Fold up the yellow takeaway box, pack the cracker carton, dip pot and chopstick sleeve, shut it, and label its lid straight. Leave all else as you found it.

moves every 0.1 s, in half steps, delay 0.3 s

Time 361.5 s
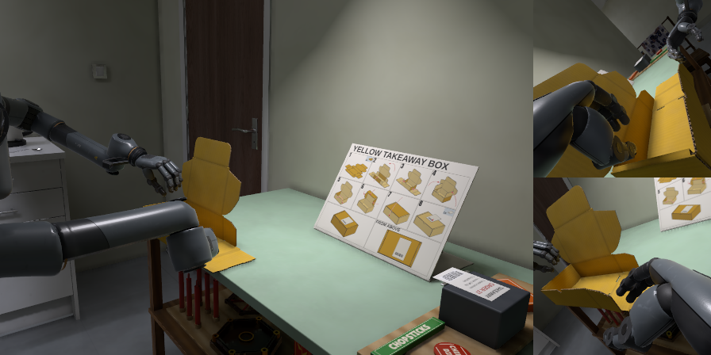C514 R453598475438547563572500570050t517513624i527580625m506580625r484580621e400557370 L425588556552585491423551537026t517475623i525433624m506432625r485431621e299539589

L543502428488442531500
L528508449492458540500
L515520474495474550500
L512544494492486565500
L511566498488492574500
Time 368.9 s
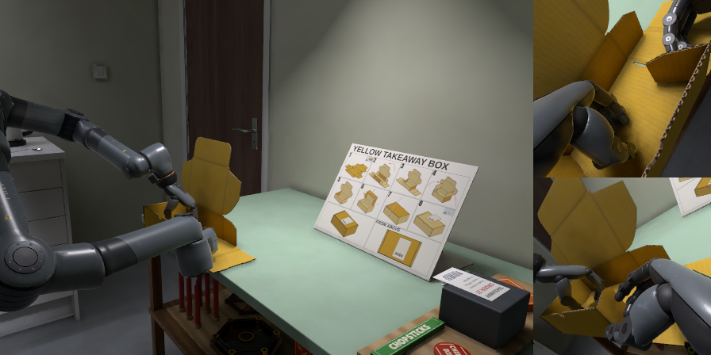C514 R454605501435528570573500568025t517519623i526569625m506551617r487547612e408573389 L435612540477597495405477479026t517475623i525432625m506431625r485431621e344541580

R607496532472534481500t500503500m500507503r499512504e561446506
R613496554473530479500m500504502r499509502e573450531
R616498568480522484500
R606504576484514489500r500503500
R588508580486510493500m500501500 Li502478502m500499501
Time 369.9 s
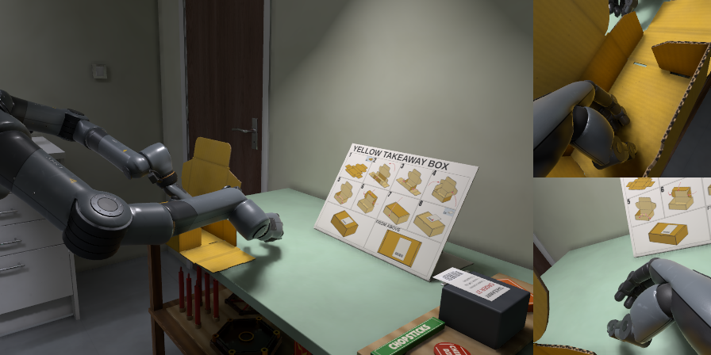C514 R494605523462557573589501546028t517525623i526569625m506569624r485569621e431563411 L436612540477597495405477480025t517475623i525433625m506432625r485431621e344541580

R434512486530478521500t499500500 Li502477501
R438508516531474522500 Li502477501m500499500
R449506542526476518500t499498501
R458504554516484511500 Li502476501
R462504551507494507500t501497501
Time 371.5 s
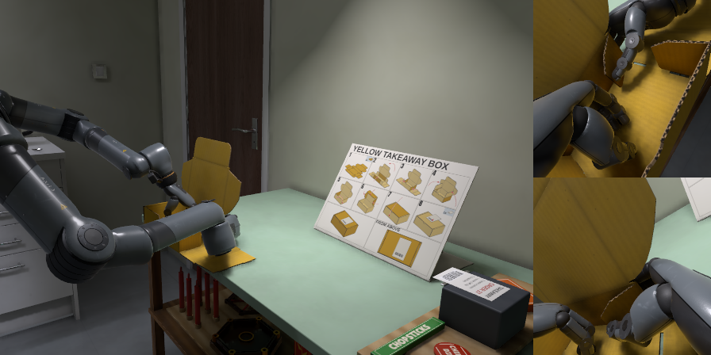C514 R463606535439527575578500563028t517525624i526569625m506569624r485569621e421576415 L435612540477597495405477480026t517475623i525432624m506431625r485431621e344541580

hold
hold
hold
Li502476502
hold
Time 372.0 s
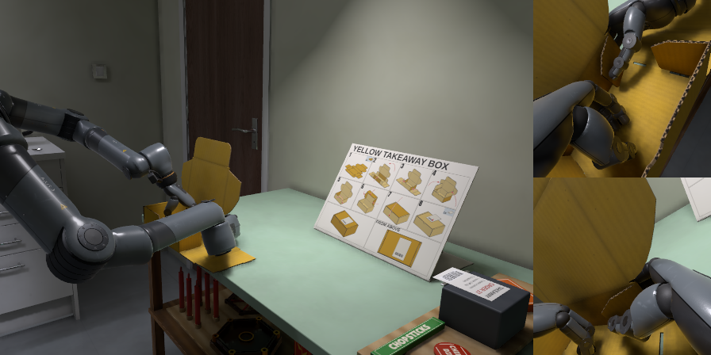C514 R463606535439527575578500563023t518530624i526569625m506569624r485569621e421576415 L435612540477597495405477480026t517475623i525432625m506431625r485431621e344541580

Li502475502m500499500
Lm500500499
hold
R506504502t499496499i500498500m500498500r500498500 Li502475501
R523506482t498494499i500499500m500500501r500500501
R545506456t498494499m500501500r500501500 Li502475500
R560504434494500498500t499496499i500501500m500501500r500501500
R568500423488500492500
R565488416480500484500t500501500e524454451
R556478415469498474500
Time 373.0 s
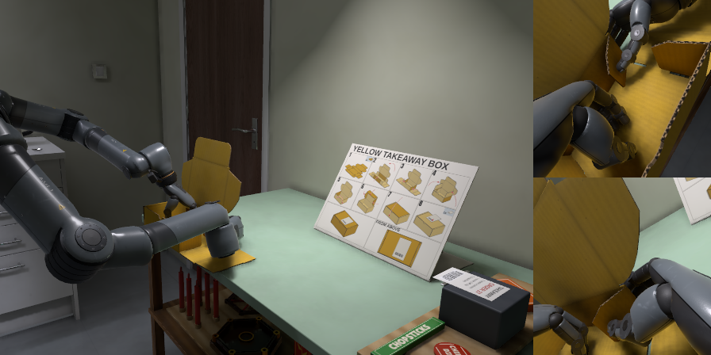C514 R471606527440529574578500563029t516523623i525568625m506569625r485569621e421575412 L435612540477597495405477480026t517475623i525432624m506432624r485431621e344541580

R525474422475490459500t501502501
R485480434490478447500
R462486442499472441500
R455490445501472440500 Li502475502
R450494446503478443500
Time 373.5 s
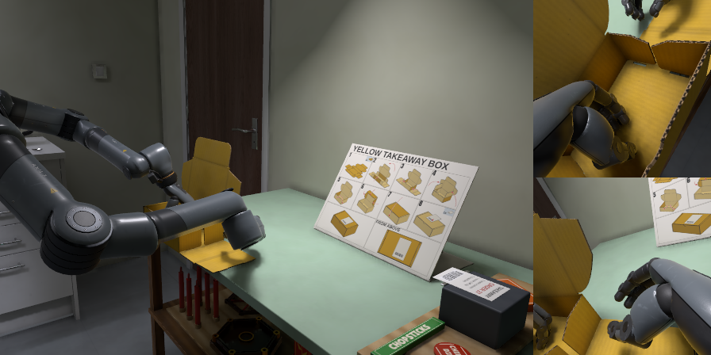C514 R480601507448556564574492567029t517524624i526569625m506569625r485569621e424563396 L435612540477597495405476480026t517475623i525432624m506432624r485431621e344541580

R444498447505484447500
R439510448509490448500
R436524448515494450500
R432544448524498451500
R429564448530500453500
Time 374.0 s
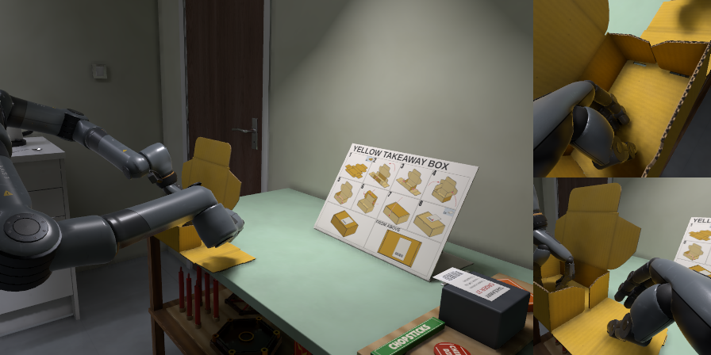C514 R466599491474578557545457578028t517524624i526569625m506569625r485569621e408563378 L435612540477597495405477480026t517475623i525432625m506432624r485431621e344541580

R424584448537502453500
R425596450541504455500
R448570469530504470500
R482532490
R502510501503500499500
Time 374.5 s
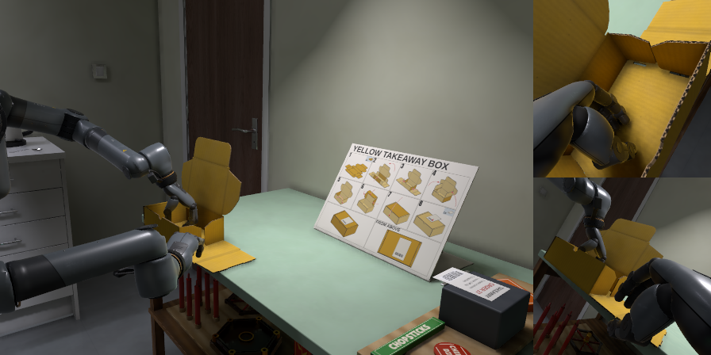C514 R448614476508565576517424563028t517524624i526569625m506569625r485569621e366582383 L435612540477597495405477479026t517475623i525432625m506432624r485431621e344541580

hold
hold
Rt500498500i500501500m500502500r500502500
Rt500493500i501507500m500507500r499507500
Rt500487500i501512500m500512500r499511500
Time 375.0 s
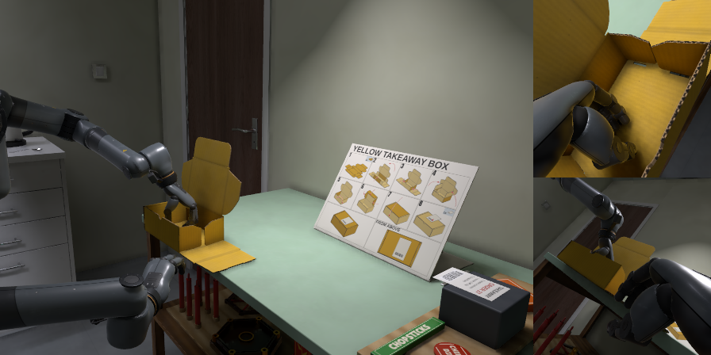C514 R443620473516556581510417555028t517524624i526569625m506569625r485569621e361584387 L435612540477597495405477480026t517475623i525432625m506432624r485431621e344541580

Rt500484500i502516500m500515500r499516500
Rt500483500i502517500m500516500r498517500
Rt500482500i501515500m500518500r498518500
Rt500486499i502516499m500518499r498517500
Rt500486497i501513498m500515499r499510500
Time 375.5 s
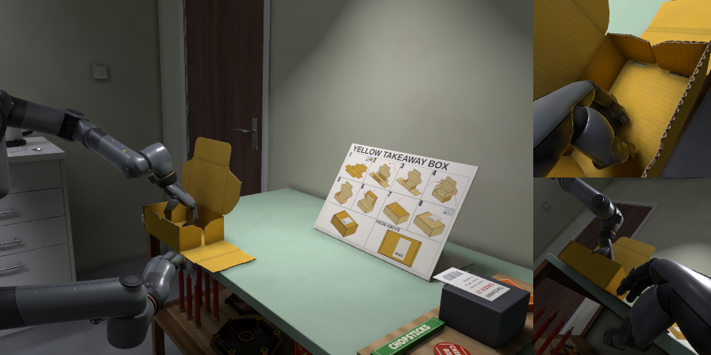C514 R443620473516556581511417555063t517507624i527587625m506586625r484587621e362584387 L435612540477597495405477480026t517475623i525432625m506432624r485431621e344541580

Rt500491498r499507500
Rr500504500
Rr500503500
Ri500501500
R497528518503504499500e496508512
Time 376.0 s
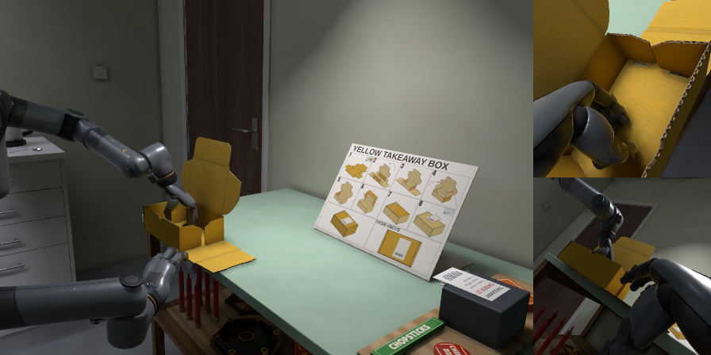C514 R443620473516556581511417555096t517487622i529605623m506607624r482607621e362584387 L435612540477597495405477480026t517475623i525432625m506432624r485431621e344541580

R486570544506510499500 L500528500
R487586561508512498500 L500530500
R495570560511508498500
R514544551511500498500 Li502474500
R535522544511494498500
R540492530508488498500
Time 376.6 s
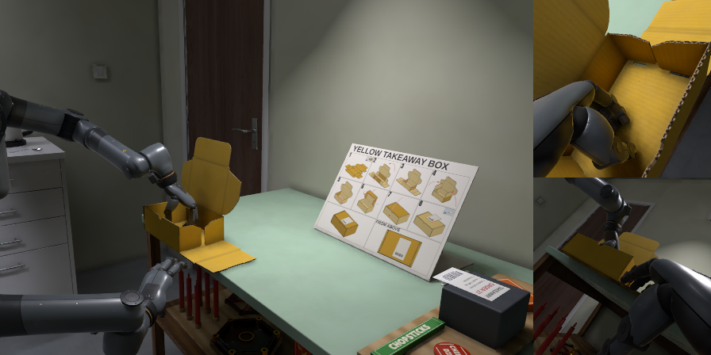C514 R440634484522550584513413548096t517487622i529606623m506607624r482607621e360590400 L435612540478597495405477480026t517475623i525433625m506432624r485431621e344541580

R530456509499480502500e548494477 Li502474502m500500501
R525436495486470503500e556480447
R531432497479458502500m500502500e586472445 Li503473502m500499501
R537434506473452501500e611464460 Le505502496
R539438515466452496500m500507499r500501499e620456474
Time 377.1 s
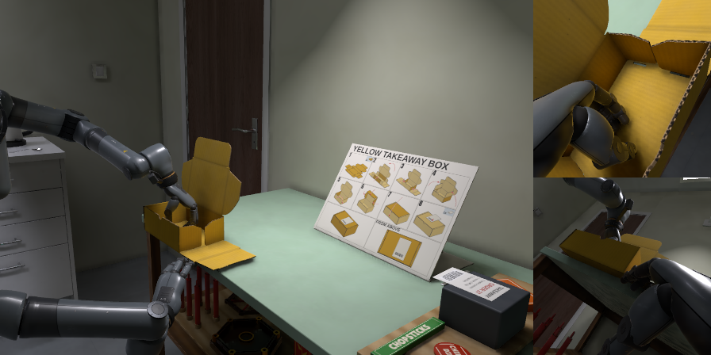C514 R447628489509548587505412548096t517487622i529606623m506604625r482606622e374591400 L436612540478597495405477480026t517475623i526431624m506432625r485431621e344541580

R538440519463454494500m500511499 Li502478501
R536444522462454491500m500512498 Li502480501
R537446523464452489500m500510498 Li502481501
R543444525467452487500 Li502483501
R542446531476458488500 Li501484502
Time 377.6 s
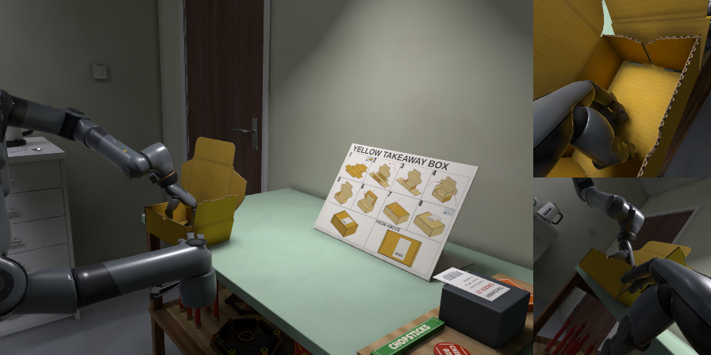C514 R454612492478572565476431568096t517487622i529606623m506605625r482607621e404580395 L436612540478598495405478479029t517475623i526427625m506432625r485431621e344540580

R531458543491472496500 Li501485502
R518470559503486502500 Li501486501
R503480573508492506500m500511498 Li501487501
R491480586508496506500m500516497r500501500 L487536494i501489500
R483484588508500506500i501510498m500519497 Li501490500
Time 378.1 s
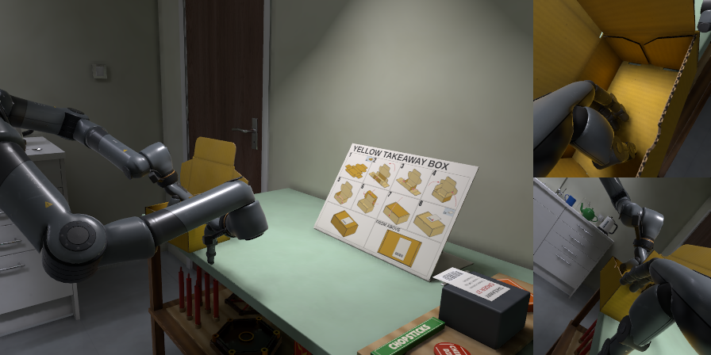C514 R462601498466583544449445566096t517487622i528599625m506599626r482606621e425570410 L437611541479598496405479478029t517475623i526426626m506432625r485431621e344540580

R483490574505502506500i501511497m500523496 Li501491500
R489498544i501512495m500522496 Li501490501
Li501492501
R502508501m500496501 Li500495501m500501500
R503506499502502501500m500489503 L490532493t500496499i500502499m500502499
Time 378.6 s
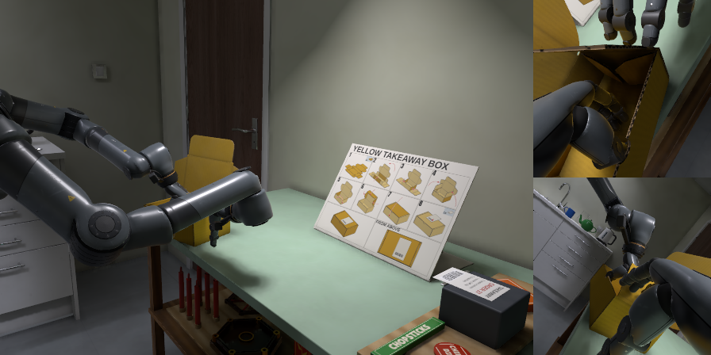C514 R459597514461579547449439561096t517487622i529606623m506615623r482607621e428570422 L436612541479598495405478479028t517474623i526427625m506432625r485431621e344540580

R502506501i500503498m500489503 L489532495t501494499i500505499
R502506501m500492502
Rm500493501 L487528494t500495499i500504500m500501500
Ri500502499m500494501 L486526495t500497499
Rm500495501 Lt499506501i500497502m500497501
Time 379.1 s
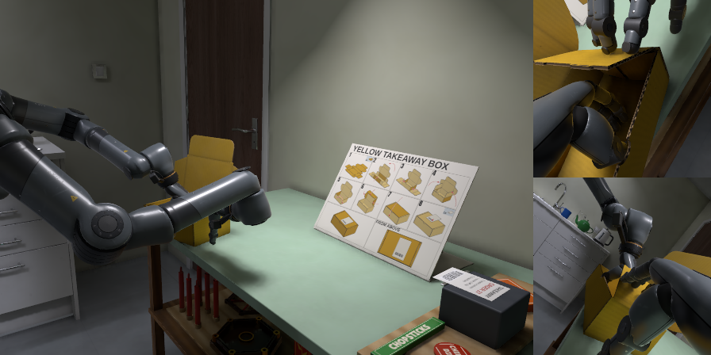C514 R459597514461578548451438561096t517487622i529608623m506612624r482607621e427571421 L437612541479598495405478479022t517470623i526430623m506433624r485431621e344540580

R501504503498500499500 Li500495503m500495502
R503504509498498499500t500503501i500497501m500494500r500495500
R511506527498490499500t500509501i499494501 Li501494503m500495502
R518508544498484499500t500504501i499494501m500494500r500495500 Li501493503m500495502
R520508552498480499500t500505500i500497500m500494500r500495500 Li501493502m500495502
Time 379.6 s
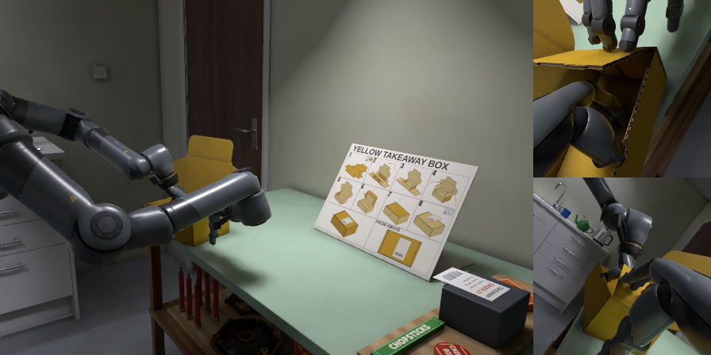C514 R459597514461578548451438561096t517487622i529606623m506607624r482607621e428571422 L436613540478597495405477479021t517473623i525436623m506434624r485431621e345540580

R520508552498480499500t500506500i500498499m500494500r501495500 Li501492502
R521506554498480499500m500494501r501495500 Li501491502
R513510545497486498500t500506500m500494501r501494500 Li501490502m500495502
R500512532497494498500t500507500i500497500m500494501r501495500 Li501490502
R494520520t500507500i500495500m500494501r501495500 Li501489502m500495502
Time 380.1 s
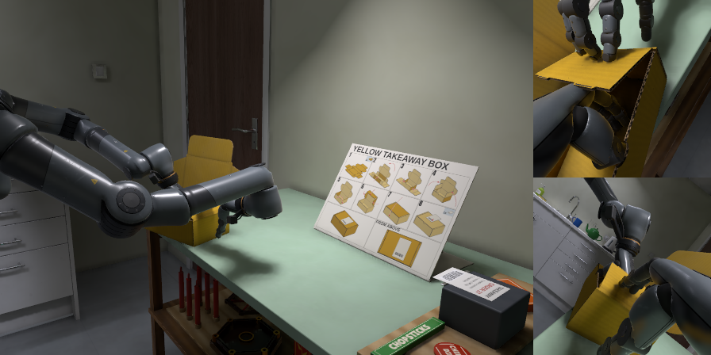C514 R463597524453578542442437551084t517498623i528598626m506598624r483598621e435559446 L436612540478597495405477479023t516474623i525435624m506433624r485431621e345540580

R490524518496500499500t500507500m500493501r501495500 L494528498500500507500i501489502m500495502
R488526521496500499500t500506500i500496500r501495500 L493528500i501488502
R487530523496500499500t500505500i499495500m500494502r500495500
R488532521t500505500i499494500m500494502r500495500 Li501487502
R485534521494502498500i499494500m500494502r500495500
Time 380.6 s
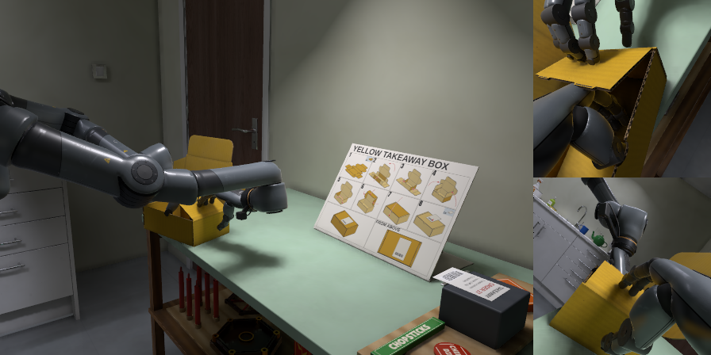C514 R463596529450576541440435547068t517508623i528593625m506592622r484589621e435554453 L436612540478597495405477479024t516474623i525435624m506432624r485431621e344540580

R484538523t500504500i499493500r500495500 Li501486503m500495503
R484542523i499493500m500495502r500495500 Li501485503
R483544525491500496500t499503500i499493501r500495500 Lt501501500m500494503
R482546526t499503500i499492501m500496502r500495500 Li501484503
R482550526487500491500t500503500i499492501m500496502r500495500 Li501483503m500494504
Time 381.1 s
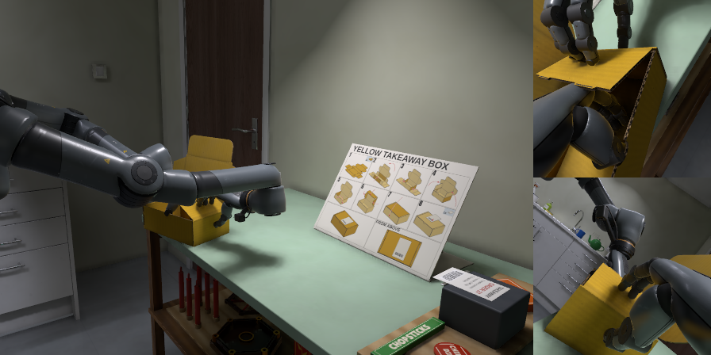C514 R461596530448573544442432545056t517514623i527588624m506586622r484581621e435554454 L436612540478597494405478479024t516474623i525435624m506432624r485431621e344541580

R481554528481500482500t500503500m500496502r500495500
R504506508499500502500t500495500i499495501m500498502r499506500 L504506508499500502500t500501501i502482503 B500500500
R504508508t500494500i499494501m500497503r499508500
Rr499507500 Li501484502
R502510504i500499500m500500502r500502500 L500512500502500504500i501487501
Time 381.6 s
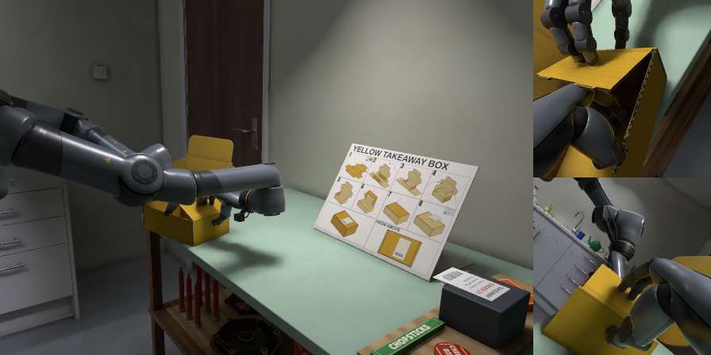C514 R461595530448574543441433545050t517518623i527586624m506583622r485575621e435554455 L436612540479598494405478479024t517474623i525434624m506432624r485431621e343541581

R503512499496502495500m500500502 Lt500499499i501489500m500496501
Ri500501500m500500502r500499500 L501514498i501490500
Li501491500m500497500
Li501493501m500498500
hold
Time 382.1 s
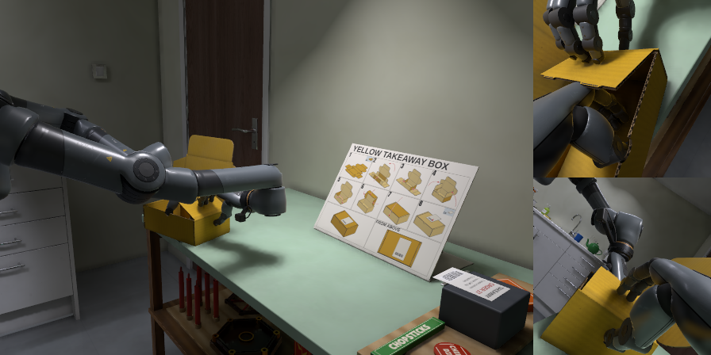C514 R462595531446572545443430544054t517512623i527581625m506583625r484583621e435554455 L436612541480598493405479478029t517474624i526427626m506430626r485431621e343541581

Rm500498500 Li501494501m500499500
R503502502500500500500m500497500 L501512498i500495500 B500500500
hold
Li500496501m500501500
hold
